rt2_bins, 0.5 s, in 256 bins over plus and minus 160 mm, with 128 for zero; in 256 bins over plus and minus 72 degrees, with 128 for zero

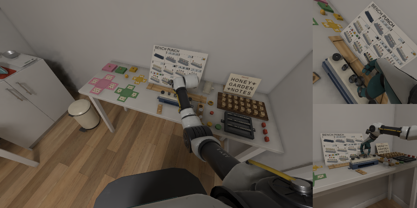R 651 -281 902, 3 -1 -100, 99 -17 3, 43, tips 15 18 124, 23 75 125, 6 76 125, -10 41 66, -22 39 59. Base. Camera 71 -16 1517, 63 -11 -77, -17 -99 0

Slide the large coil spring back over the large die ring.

0 128 128 118 128 128 128 186 128 136 128 128 122 128 128 121 128 128 128 128 128 128 128 128 128 128
